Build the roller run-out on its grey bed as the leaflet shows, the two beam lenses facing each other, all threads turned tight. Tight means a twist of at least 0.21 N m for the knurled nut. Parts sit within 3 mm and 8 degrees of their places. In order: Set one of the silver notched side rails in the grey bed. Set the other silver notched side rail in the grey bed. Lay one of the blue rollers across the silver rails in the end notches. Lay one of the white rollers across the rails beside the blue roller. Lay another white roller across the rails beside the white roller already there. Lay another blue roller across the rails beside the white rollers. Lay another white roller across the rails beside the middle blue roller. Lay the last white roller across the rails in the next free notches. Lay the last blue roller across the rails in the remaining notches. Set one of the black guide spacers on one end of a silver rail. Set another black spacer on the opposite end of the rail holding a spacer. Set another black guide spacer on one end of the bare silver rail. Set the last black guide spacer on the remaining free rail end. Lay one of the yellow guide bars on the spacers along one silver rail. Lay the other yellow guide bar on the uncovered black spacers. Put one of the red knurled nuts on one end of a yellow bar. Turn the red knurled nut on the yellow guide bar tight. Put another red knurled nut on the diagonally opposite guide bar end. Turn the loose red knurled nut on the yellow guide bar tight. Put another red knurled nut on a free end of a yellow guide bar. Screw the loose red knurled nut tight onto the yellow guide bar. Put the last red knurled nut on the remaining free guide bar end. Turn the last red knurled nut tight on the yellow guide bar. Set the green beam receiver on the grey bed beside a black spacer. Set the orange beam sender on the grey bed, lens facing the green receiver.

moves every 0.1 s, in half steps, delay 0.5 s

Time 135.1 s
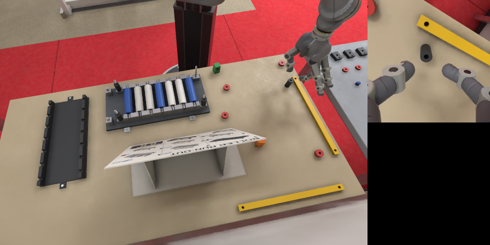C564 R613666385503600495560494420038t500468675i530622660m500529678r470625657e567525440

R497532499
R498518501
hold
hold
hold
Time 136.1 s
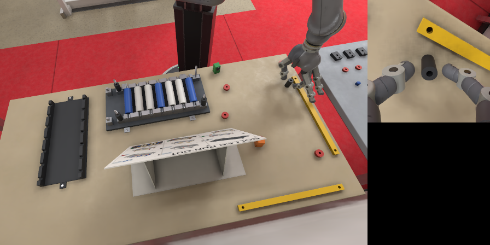C564 R613680386504600495560494420038t500468675i530622660m500529678r470625657e571533436

Rt500504498i500502498m500492496r500497502
Rt500508497i500498501m500486494r500493506
Rt500511496i500494504m500484493r500492506
R494482500t500513495i500494505m500481492r500492506
R486452502t500513495i500496503m500480492r500492506
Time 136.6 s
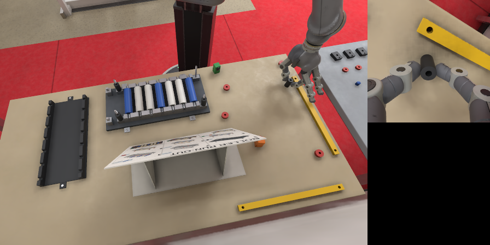C564 R613679386504600495560494420018t500478676i530621661m500519679r470625657e571533436

R460432503t500513495i500498501r500492505
R422430506500502500500i500498501r500492505
R393444507r500492505
R378460509r500493504e432438508
R375472510501502502500m500481492r500493504
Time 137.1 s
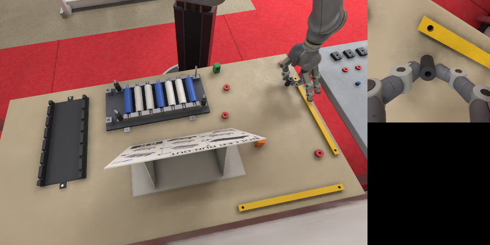C564 R612677386504600495560494420015t500478675i530611669m500516677r470615664e570532436

R373476511i500504497r500493504
R370476510501502502500
R370476510r500494503
R373478511503502501500
R375478510
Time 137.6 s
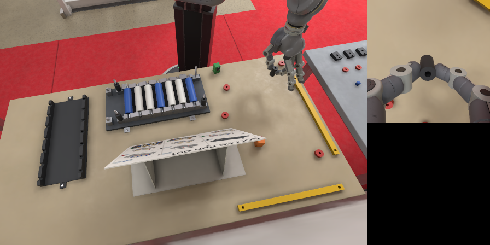C564 R587661388504600494559493420015t500478675i530603673m500516677r470603671e554514440

R372476509501502502500
R372476509
R375478510501502502500
R376482509
R395494508501502502500e464492508
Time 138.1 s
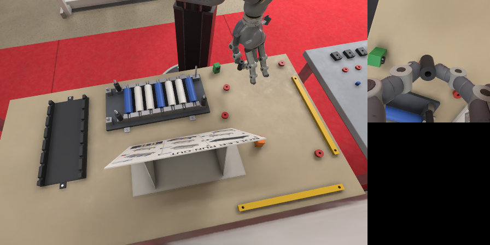C564 R551655391505600495558493419015t500478675i530602674m500516677r470595676e532501440

R424512505
R457518500
R482512499
hold
R501500502499502503500
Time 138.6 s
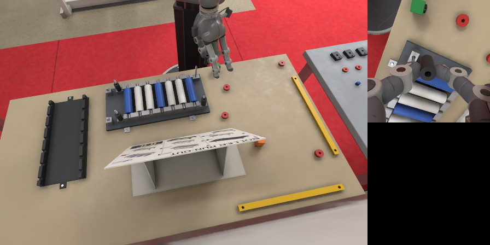C564 R517649393505600494557493418015t500478675i530602674m500516677r470595676e512494445

hold
hold
hold
R501506497502500499500
R503512497
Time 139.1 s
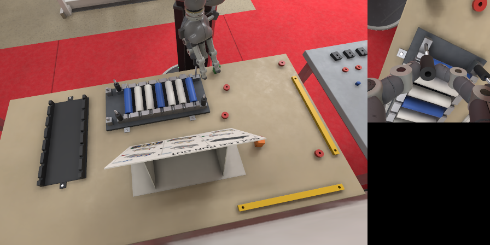C564 R509652394504600495556493418015t500478675i530602674m500516677r470595676e509495443

R501512497502500499500
R500510500
R498510501
R500508500
R499504498
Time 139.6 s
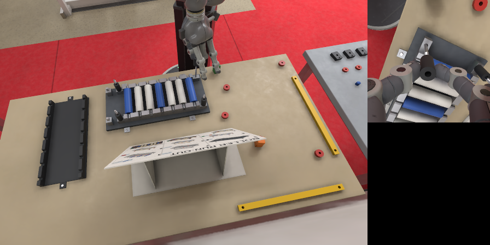C564 R509653394503600495556494417015t500478675i530602674m500516677r470595676e510495442

R500502500
hold
hold
R500522500
R500544500
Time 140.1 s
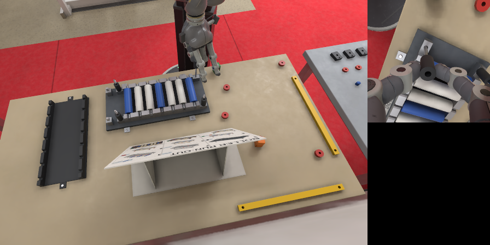C564 R509655394504600496556494417015t500478675i530602674m500516677r470595676e510497438

R500554500
R500552500
R498544501
R498536501
R500520500
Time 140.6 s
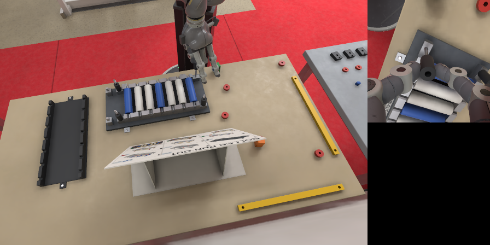C564 R509659394504600496556494417015t500478675i530602674m500516677r470595676e510498436

hold
hold
hold
R500502500t500510497i500505497m500486495
Rt500503499i500502499m500495499
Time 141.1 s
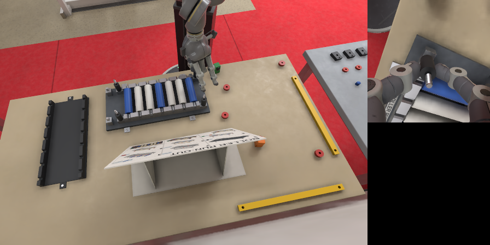C564 R509671394504600496556495417015t500478675i530602674m500516677r470595676e507506421

Rt500499500i500501500m500501500
R500500500t500498500i500499500m500502500
R498496501t500497500m500503500
R498490501t500496500i500498502m500504500
R500466500t500491500i500510494m500510500r500514493
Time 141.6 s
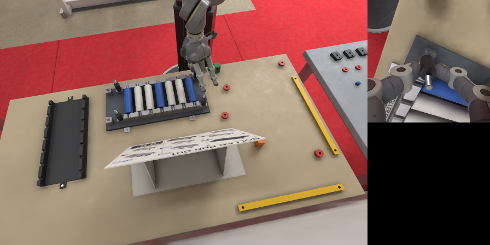C564 R509671394504600495556494417015t500478675i530602674m500516677r470595676e506506420

R502442499t500494500i500516489r500517491
R501436502t500496500i500517488r500517490
R501444502i500514489m500503500r500516489
R499468498t500499500i500509492r500513490
R499490498i500506495r500509493
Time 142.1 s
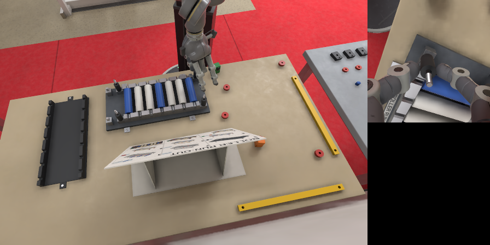C564 R509670394504600496556494417024t500474675i530601674m500521678r470595676e506506421

hold
Rr500502498
hold
Rt500491504m500509503
Rt500473506m500529505r500501499
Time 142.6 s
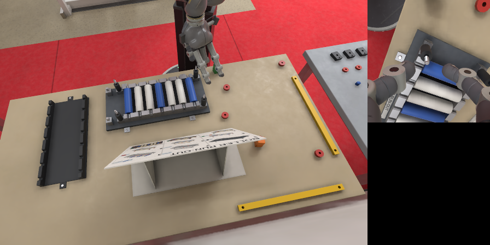C564 R509656394504600495556494417037t500469676i530622659m500529678r470621660e509497437

Rt500451503m500542503
Rt500449497m500549497
Rt500465495m500535495
hold
Rt500490497
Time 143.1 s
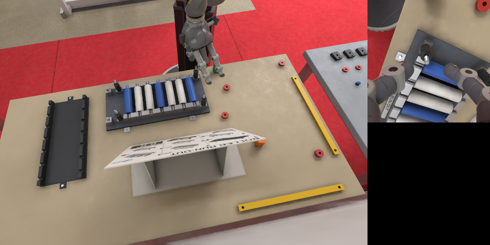C564 R509656394504600496556494417047t500464678i530625657m500535680r470624657e510497437

Rt500493497
R504500500500498500500t500501499m500497500
R532500498500490500500t500511500m500489500
R565502495498482501500t500511500m500489500
R595504494498474501500t500510499m500490499
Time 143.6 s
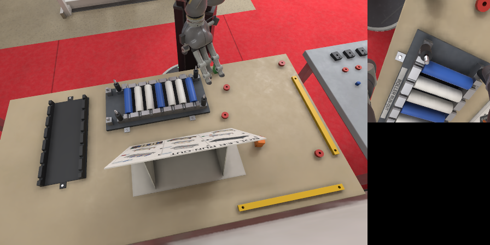C564 R509656394504600496556494417152t500412678i530625657m500589679r470624657e510497437

R611504496497470499500t500508499m500490499
R616504494496468500500t500507499m500490499e557512503
R618504493496466500500t500506500m500489500e560514504
R621504494497466499500t500507500m500488500e555516501
R619504495497468499500t500507500m500487500e552518500
